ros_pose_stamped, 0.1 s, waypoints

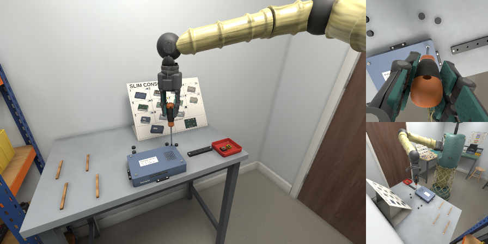R 757 -338 218, 0 1 -100, -86 -51 -1, 30. Base. Camera 329 110 472, 57 -70 -44, -77 -63 1
pose: {position: {x: 0.7571, y: -0.3378, z: 0.2181}, orientation: {x: -0.869, y: 0.495, z: 0.002, w: 0.006}}
gripper: {position: 0.0301}
base: {forward: 0.0000, left: 0.0000, turn_left: 0.000}

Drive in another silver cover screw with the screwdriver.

pose: {position: {x: 0.7586, y: -0.3378, z: 0.2137}, orientation: {x: -0.729, y: 0.684, z: 0.001, w: 0.006}}
gripper: {position: 0.0216}
